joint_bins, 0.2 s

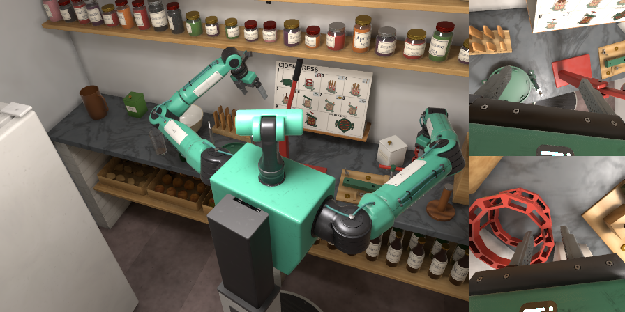R joints 97 21 -124 48 -63 72 -52, 789 -262 100, -1 0 -100, -96 29 0, 44. L joints 75 74 -44 112 97 -98 33, 524 408 361, 32 -22 -92, -11 -98 19, 110. Torso joints 700. Base. Camera -623 -497 1341, 54 51 -67, 60 -79 -11

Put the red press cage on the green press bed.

126 128 128 128 127 126 128 102 128 128 128 128 128 128 128 255 128 128 128 128
